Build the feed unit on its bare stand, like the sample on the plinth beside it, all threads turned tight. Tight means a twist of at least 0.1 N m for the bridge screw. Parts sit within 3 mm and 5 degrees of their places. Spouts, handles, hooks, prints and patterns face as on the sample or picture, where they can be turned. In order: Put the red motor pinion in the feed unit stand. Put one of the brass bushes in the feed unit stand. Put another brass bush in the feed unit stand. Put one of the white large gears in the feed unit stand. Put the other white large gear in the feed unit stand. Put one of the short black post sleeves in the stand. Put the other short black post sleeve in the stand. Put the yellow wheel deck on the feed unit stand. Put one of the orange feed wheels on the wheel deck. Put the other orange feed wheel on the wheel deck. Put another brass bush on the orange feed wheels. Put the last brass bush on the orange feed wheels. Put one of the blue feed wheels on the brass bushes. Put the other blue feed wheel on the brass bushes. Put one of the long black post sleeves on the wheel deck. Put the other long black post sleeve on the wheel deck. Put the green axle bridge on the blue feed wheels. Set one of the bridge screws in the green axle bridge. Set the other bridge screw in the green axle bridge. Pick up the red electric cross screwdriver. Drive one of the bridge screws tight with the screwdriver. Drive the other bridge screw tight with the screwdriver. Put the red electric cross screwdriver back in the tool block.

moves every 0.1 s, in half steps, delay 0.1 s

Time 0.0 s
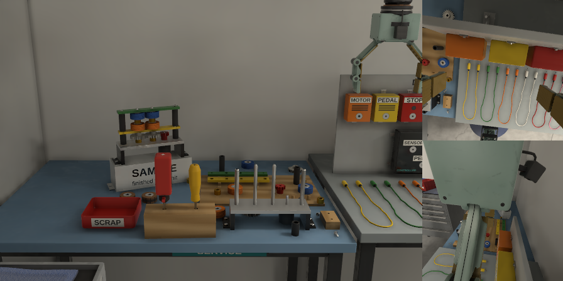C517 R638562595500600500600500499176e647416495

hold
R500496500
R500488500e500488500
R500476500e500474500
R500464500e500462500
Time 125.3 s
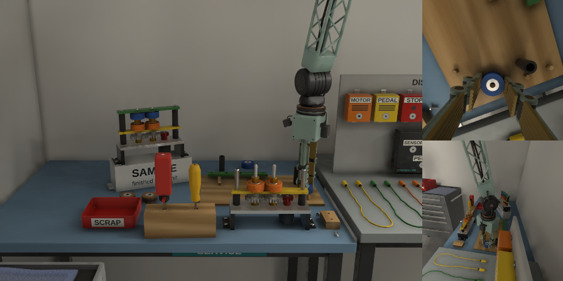C517 R577635590500600501550500586047e595440546

R481420471499492499500
R469416452499486499500
R461422441499484499500
R455430435499482499500
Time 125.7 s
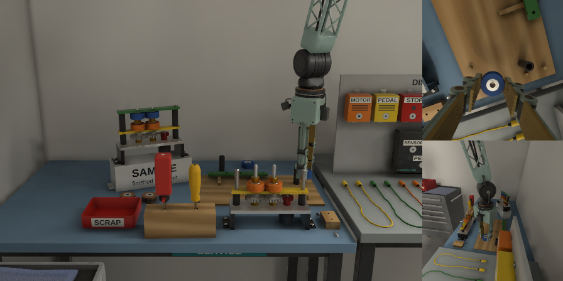C517 R571616580500600502542498591047e592424535

R454432431496480498500
R454436428496480498500
R451440428494478500500
R451444425496478501500
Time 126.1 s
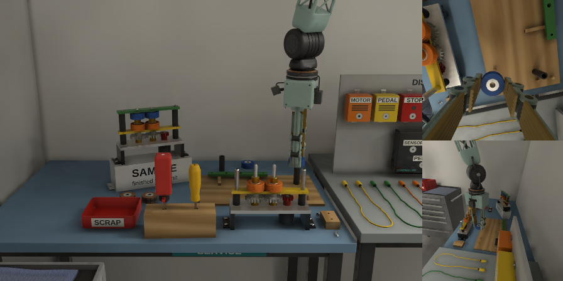C517 R563604567501600502530498595047e586410521

R450448424496478501500
R447454421497478500500
R446458422497476500500
R447472424497478500500
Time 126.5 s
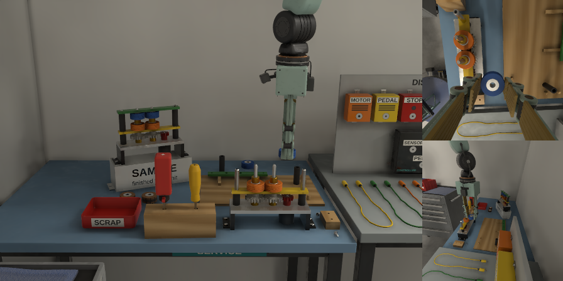C517 R551592550500600502514498599047e580400506

R454488431494480500500
R467508454496486501500
R484520477496492501500
R495516491
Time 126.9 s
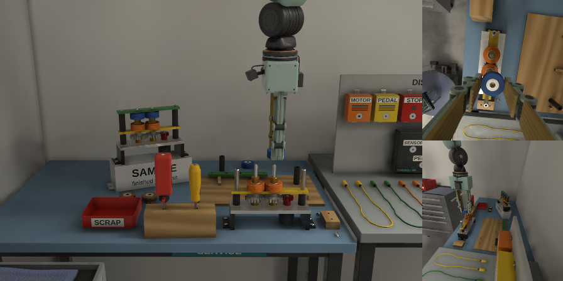C517 R543591538501600501501499600047e574399500

hold
R501500499
hold
hold
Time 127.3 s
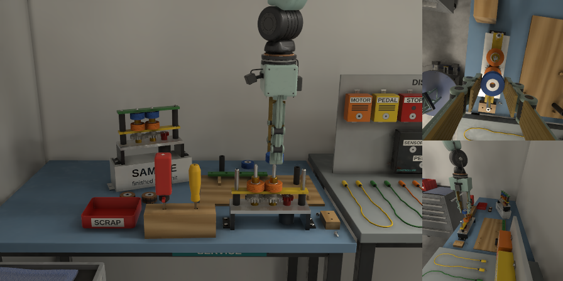C517 R543592537500600500500500600047e574400501

hold
R500508500
R500516500
R499520501
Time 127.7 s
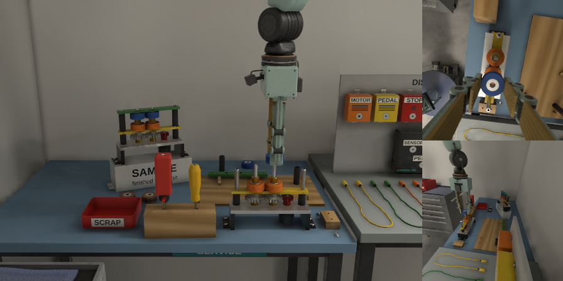C517 R543594537500600500500500600047e573401502

R500522500
R500530500
R500540500
R500536500
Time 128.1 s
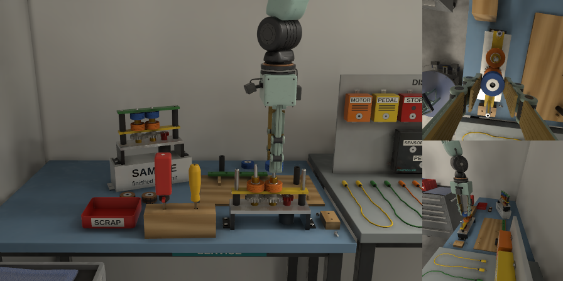C517 R543601538500600500500500600047e570406505

R500524500
R500510500
hold
hold
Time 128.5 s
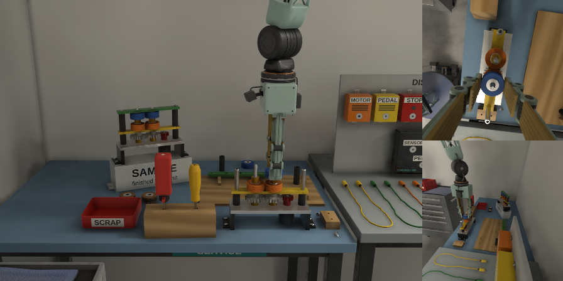C517 R543604538500600500500500600047e569408507

R500504500500500500514
hold
hold
hold
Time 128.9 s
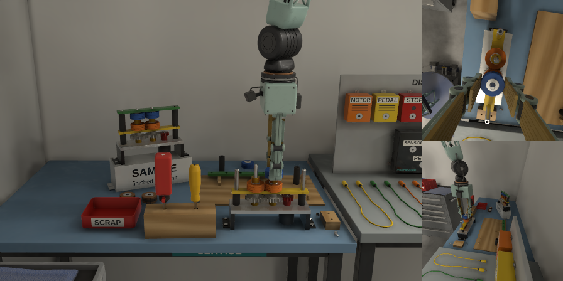C517 R543604538500600500500500600060e569408507

hold
hold
R500488500
R500472500
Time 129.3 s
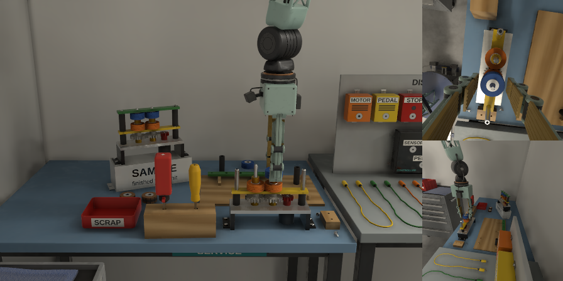C517 R543603538500600500500500600061e569408507

R500448506
R499426520
R497432547500500500508
R494462580
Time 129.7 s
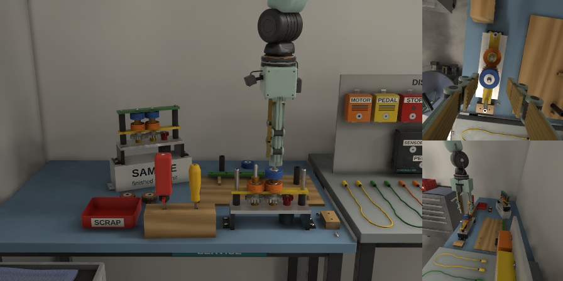C517 R543590542499600501500499600061e576399502

R491498604
R493516612
R493524609
R493530609
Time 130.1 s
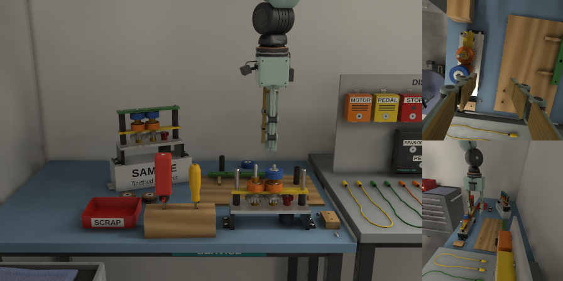C517 R541591565500600499500501600069e578408513

R493534609
R494534607
R493536606
R493538606
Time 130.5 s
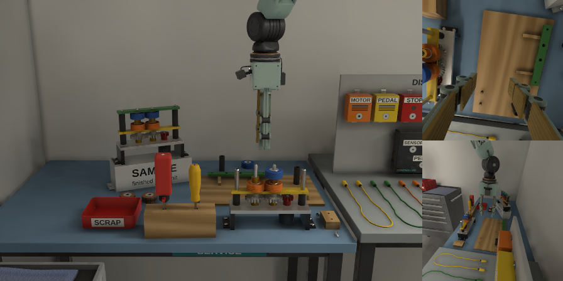C517 R539598588500600498500502600069e579422526

R493540606
R494542605
R493544603
R493546603
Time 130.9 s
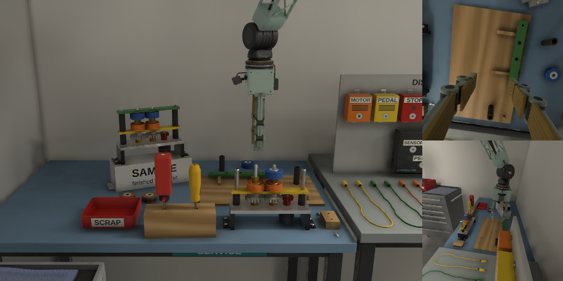C517 R538606610501600498500502600069e579439538

R493546603
R493548603
R493548603
R493550603
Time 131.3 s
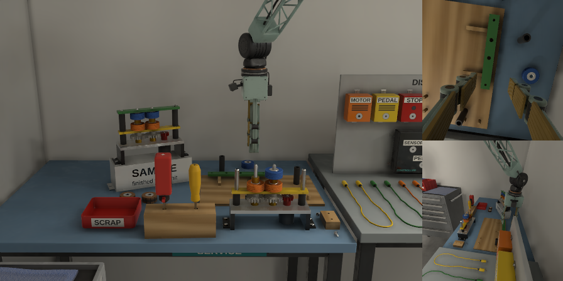C517 R536615632501600497500503600069e580461549

R493550597
R492550590
R494544575
R496534551
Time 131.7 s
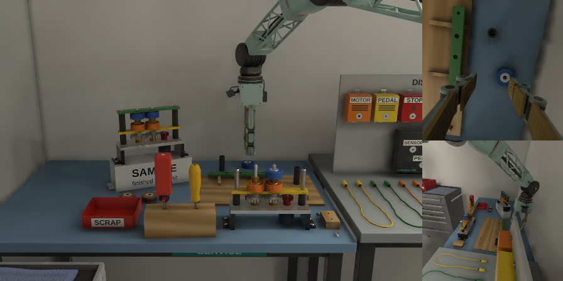C517 R535625650501600497500503600069e581489557

R498520530
R498510513
hold
hold
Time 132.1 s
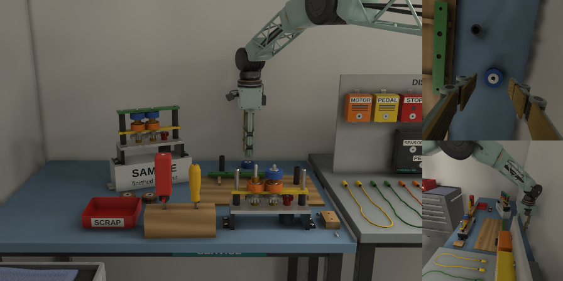C517 R535627654500600499500501600069e581494558

hold
R499514501
R500530503
R501546501
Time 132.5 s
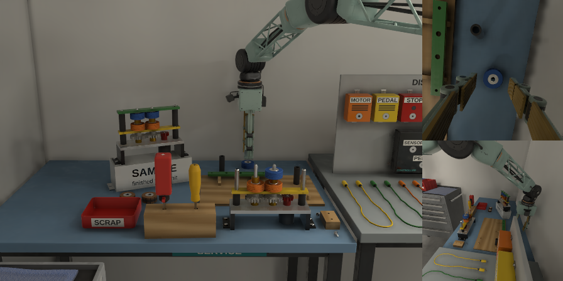C517 R535630654500600500500500600069e581496558

R501546501
R500538500
R500528500
R500516500
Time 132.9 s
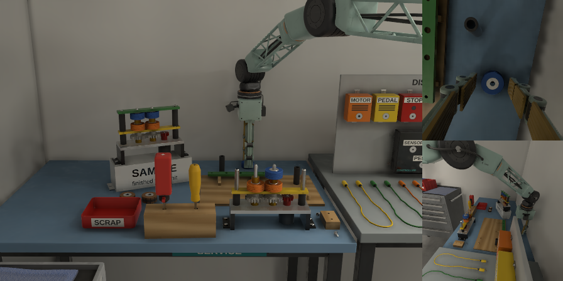C517 R535639654500600500500500600069e581503558

hold
hold
R500500500500500500469
hold
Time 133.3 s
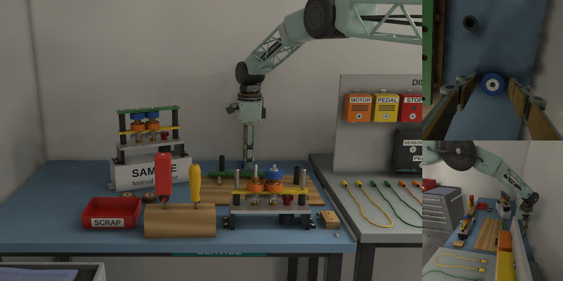C517 R535639654500600500500500600064e581503558

hold
hold
hold
hold
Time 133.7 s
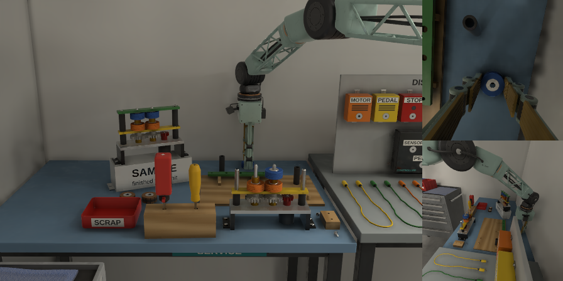C517 R535639654500600500500500600047e581504558

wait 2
R500480500
R499460496
R499432479
R498422458
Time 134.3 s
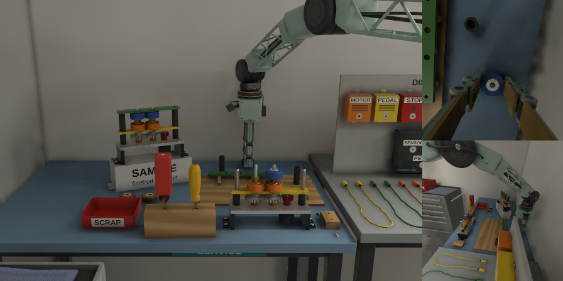C517 R535632653499600501500499600047e581493557

R497420436
R496432421
R498444411
R496448405
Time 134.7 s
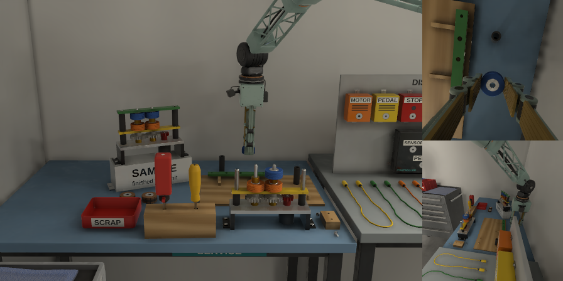C517 R534619639499600503500497600047e579463549

R494452401
R496458399494500497500
R497460401
R496462399
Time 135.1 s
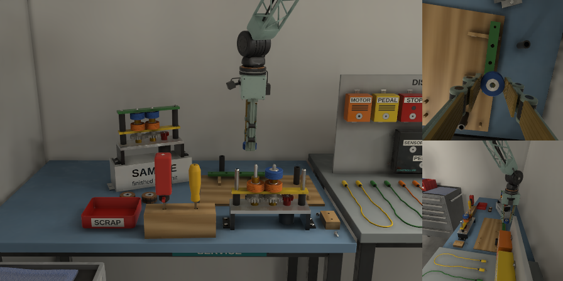C517 R533609618499600503500497600047e577442538

R496466399
R494468398
R496468397
R496470397
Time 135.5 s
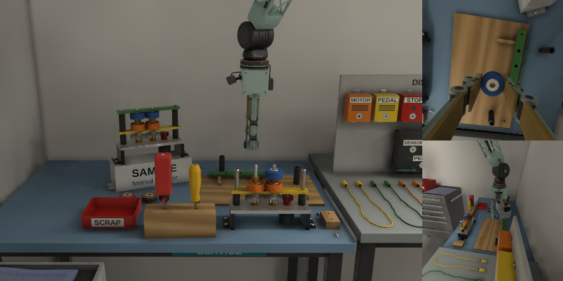C517 R532600593499600503500497600047e575425527

R494472395
R494474395
R494476395
R494478395
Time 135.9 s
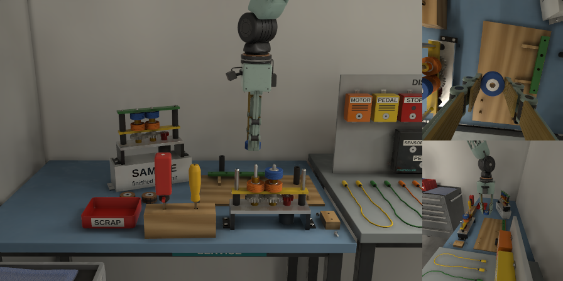C517 R532595573499600502500498600047e573413514

R494482395
R494484395
R496490399
R495496408
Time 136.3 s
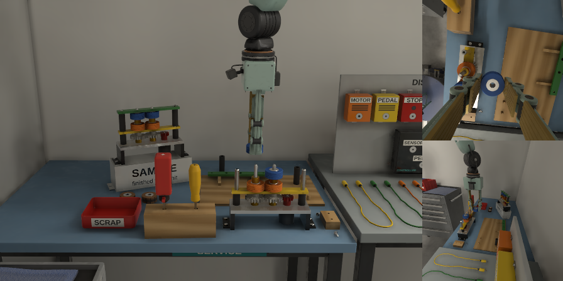C517 R531591550500600502500498600047e570403502

R496506435
R497514462
R498512486
R499506496
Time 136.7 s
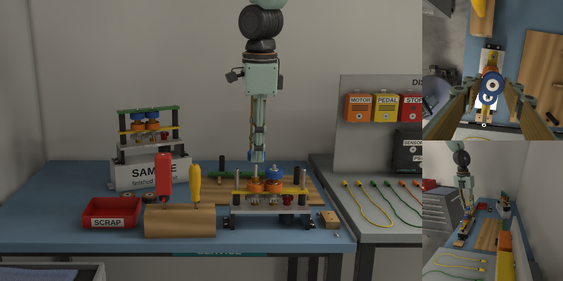C517 R530592538500600501500499600047e567402498

hold
hold
R499508501
R498516504
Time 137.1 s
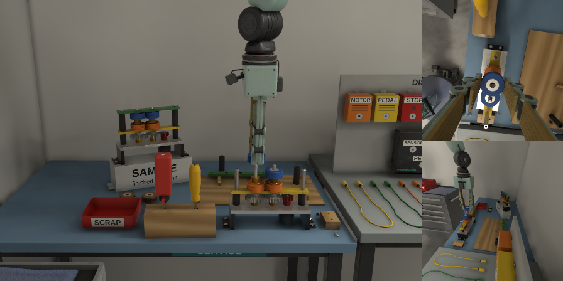C517 R530592537500600500500500600047e567403499

R498522504
R500524500
R499530501
R499538501
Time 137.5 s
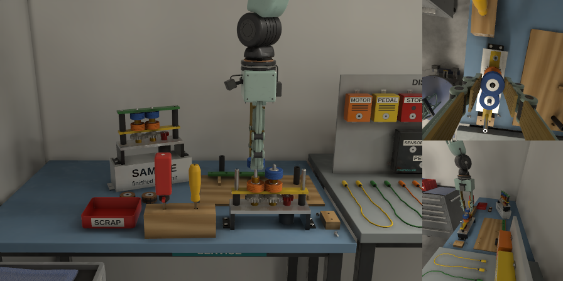C517 R530597538500600500500500600047e565407501

R499536501
R499526501
hold
R499504501
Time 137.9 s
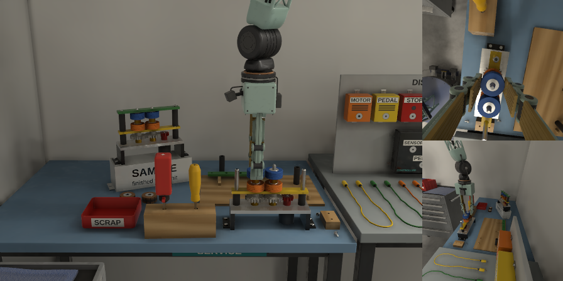C517 R530604538500600500500500600047e563411504

hold
hold
R499504501500500500513
hold
hold
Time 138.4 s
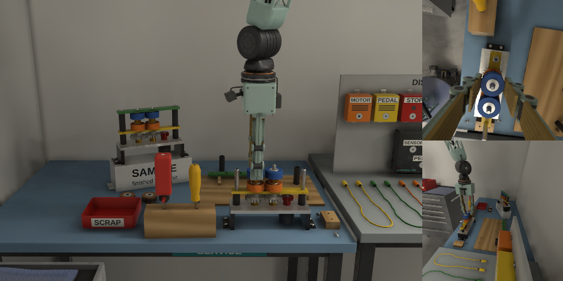C517 R530604538500600500500500600059e562411504

hold
R501490499
R501474499
R504450504
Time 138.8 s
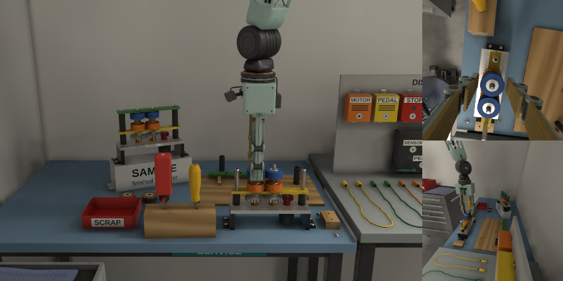C517 R530602538500600500500500600061e563409503

R508428514
R522438535500500500480
R539474565
R553512588
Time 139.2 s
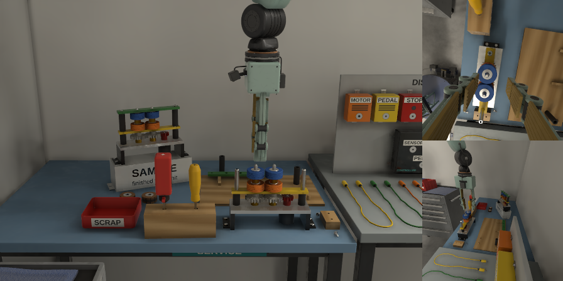C517 R535590545500600501500499600059e572402502

R557526592
R556528588
R556530588
R556534588
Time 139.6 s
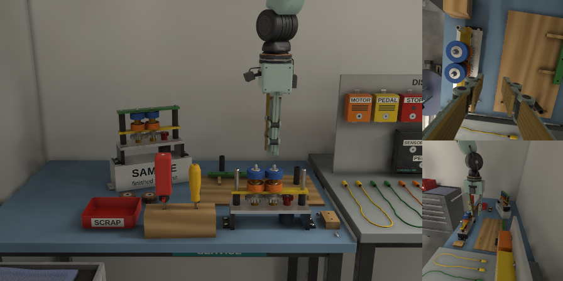C517 R547596565500600499500501600041e580409516

R554534586
R554536586
R556538588
R556540585
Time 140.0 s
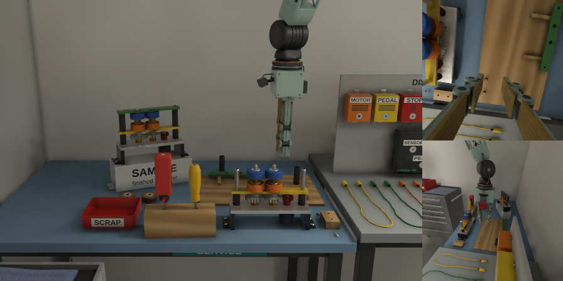C517 R558604584500600499500501600041e588419529

R553540585
R550540582
R549540575
R539534559
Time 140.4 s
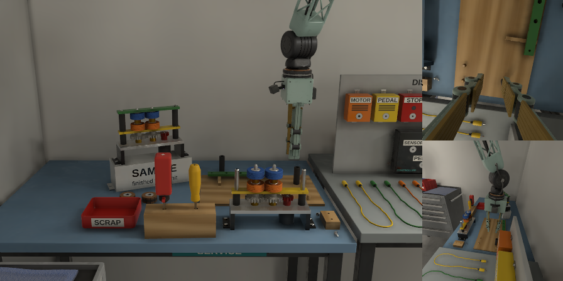C517 R569612601500600498500502600041e596430541

R524528540
R512516522
R504508507
R501502501
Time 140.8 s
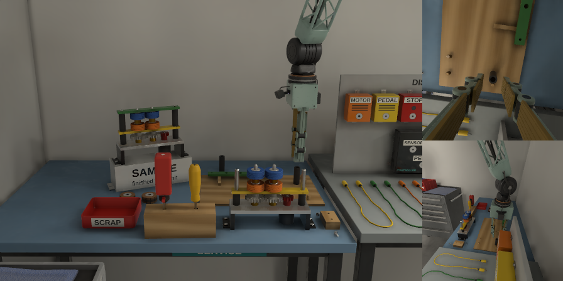C517 R573616607500600500500500600041e598434544

hold
hold
R500518500
R500538500
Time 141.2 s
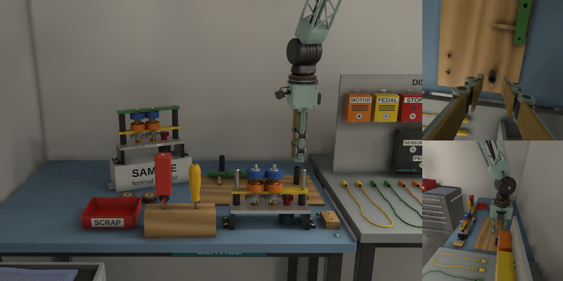C517 R573617607500600500500500600041e598435545

R500550500
R501548499
R500540500
R501534501
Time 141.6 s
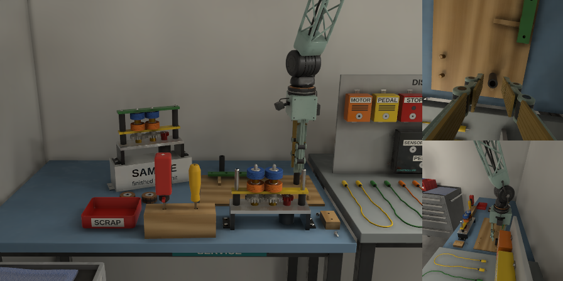C517 R573627607500600500500500600041e596442548

R500520500
hold
hold
R500498500500500500469
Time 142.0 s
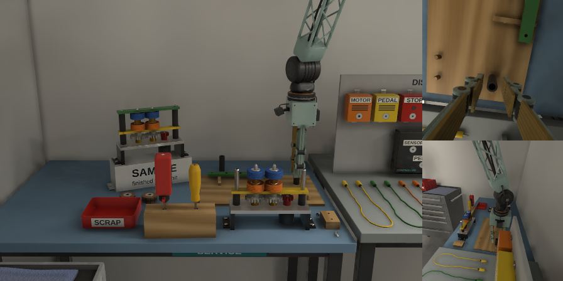C517 R573629607500600500500500600041e596444549

R500500500
hold
hold
hold
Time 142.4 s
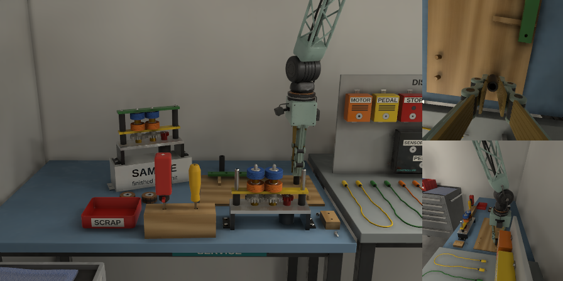C517 R573629607500600500500500600019e596444549

hold
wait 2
R500482500
R499462496
R498438474
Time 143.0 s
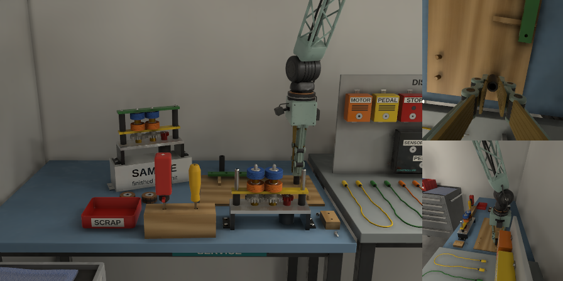C517 R573627607500600500500500600019e596441547

R494428450
R491426429
R487434416
R485442412
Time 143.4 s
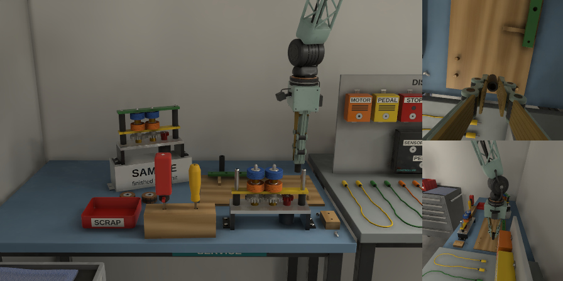C517 R571612595499600502500498600019e595424536

R485444409
R487446408
R488450406
R487454405
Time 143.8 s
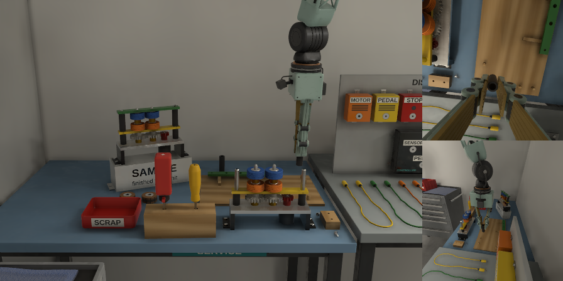C517 R568600575500600503500497600019e593409523

R486454403
R486458401
R484462402
R486470406
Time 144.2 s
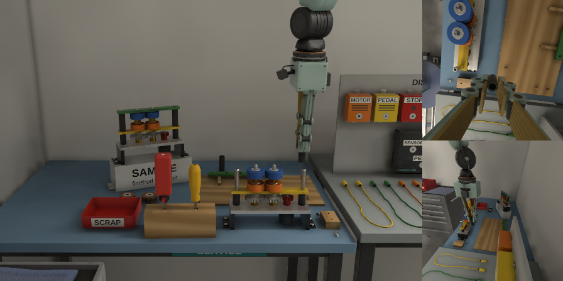C517 R566590554500600502500498600019e590397509

R487480416
R492496439
R497508465
R499512487
